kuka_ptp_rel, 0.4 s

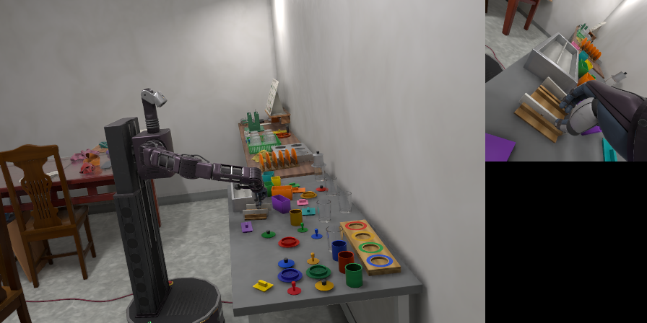R joints 86 45 -103 58 139 -68 -89, 552 -222 64, 0 7 -100, 3 100 7, 19, tips 13 24 104, 20 55 105, 5 55 105, -8 34 56, -18 33 50. Torso joints 617. Base. Camera 767 -2028 752, -14 96 -25, 99 11 -11

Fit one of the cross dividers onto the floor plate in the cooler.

PTP_REL {A1 -1.33, A2 -1.16, A3 -2.48, A4 -2.27, A5 2.56, A6 1.35, A7 -3.28}
GRIP(12.3)
SET_thumb({thumb_x 0.0, thumb_y 4.9, thumb_z 0.0})
SET_index({index_x -0.5, index_y -4.4, index_z 0.3})
SET_middle({middle_x 0.0, middle_y -5.9, middle_z -0.2})
